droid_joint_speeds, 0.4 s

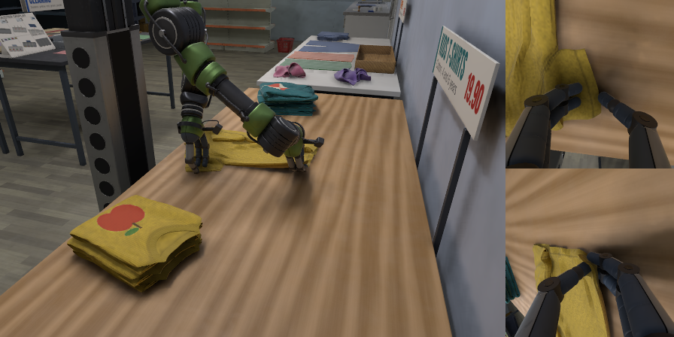R joints 9 28 29 73 -84 48, 580 -118 26, 15 53 -84, 4 -85 -53, 0, tips 0 -3 144, 12 4 147, -12 5 148. L joints -62 6 73 17 -45 145, 293 -202 18, 7 5 -100, 5 -100 -4, 23, tips 0 21 145, 12 -19 147, -12 -20 146. Torso joints 768. Base. Camera 735 -1096 504, -26 85 -45, 95 30 0

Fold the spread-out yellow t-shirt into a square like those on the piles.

[0.00, 0.00, -0.01, 0.00, 0.00, 0.00, 1.00, 0.000, 0.000, 0.000, 0.000, 0.000, 0.000, 0.000, 0.000, 0.000, 0.01, -0.03, 0.03, 0.01, -0.01, -0.02, 0.90, 0.000, -0.010, 0.001, 0.000, 0.016, 0.000, 0.000, 0.011, 0.000, 0.000, 0.000, 0.000, 0.000]
